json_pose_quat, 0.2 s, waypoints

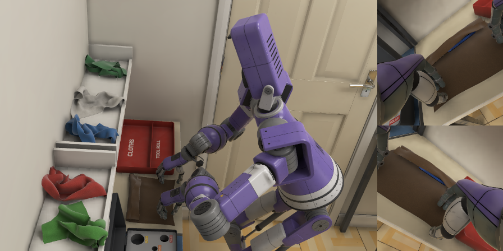R 407 -76 28, 0 0 -100, 100 1 0, 50, tips 15 14 124, 21 80 125, 4 79 125, -13 80 121. L 408 97 29, 0 0 -100, -100 0 0, 13, tips 15 -33 124, 21 -61 126, 4 -61 125, -12 -62 121. Base. Camera 472 1266 1305, -7 -80 -59, -100 1 9
{"right": {"position": [0.407, -0.076, 0.028], "rotation": [0.001, -0.702, -0.712, 0.000], "gripper": 0.050, "thumb": [0.015, 0.014, 0.124], "index": [0.021, 0.080, 0.125], "middle": [0.004, 0.079, 0.125], "ring": [-0.013, 0.080, 0.121]}, "left": {"position": [0.408, 0.097, 0.029], "rotation": [0.000, 0.708, -0.706, 0.002], "gripper": 0.013, "thumb": [0.015, -0.033, 0.124], "index": [0.021, -0.061, 0.126], "middle": [0.004, -0.061, 0.125], "ring": [-0.012, -0.062, 0.121]}, "base": [0.000, 0.000, 0.000]}

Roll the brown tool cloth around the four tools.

{"right": {"rotation": [0.002, -0.701, -0.713, 0.001], "gripper": 0.048, "thumb": [0.015, 0.017, 0.124], "index": [0.021, 0.078, 0.125], "middle": [0.004, 0.077, 0.125], "ring": [-0.013, 0.077, 0.121]}, "left": {"position": [0.408, 0.098, 0.028], "gripper": 0.014}}
